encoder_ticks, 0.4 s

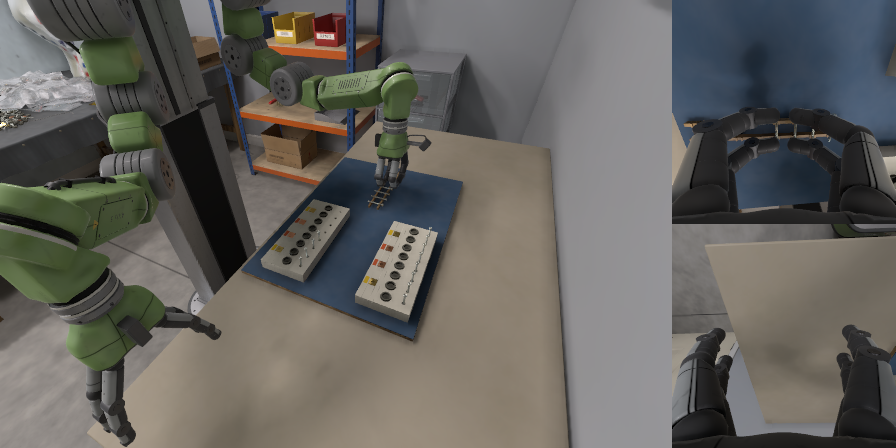R joints 47 -7 53 73 66 -145 -76, 404 -501 91, 18 0 -98, 0 100 0, 126, tips 18 -74 147, 18 74 147, -18 74 147, -18 -74 147. L joints -6 -15 71 47 141 124 -128, 517 136 41, 5 -8 -100, -1 -100 8, 8, tips 18 12 131, 18 -12 131, -18 -12 131, -18 12 131. Torso joints 695. Base. Camera 708 -557 516, -35 67 -66, 90 44 -3
2588,1968,2651,2878,2799,394,1185,126,18,-74,147,18,74,147,-18,74,147,-18,-74,147,1985,1880,2860,2581,3651,3460,595,8,18,12,131,18,-12,131,-18,-12,131,-18,12,131,695,0,0,2048

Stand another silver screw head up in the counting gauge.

2588,1967,2652,2878,2800,393,1185,126,18,-74,147,18,74,147,-18,74,147,-18,-74,147,1998,1921,2841,2534,3641,3475,581,8,18,12,131,18,-11,131,-18,-12,130,-18,12,131,696,0,0,2048
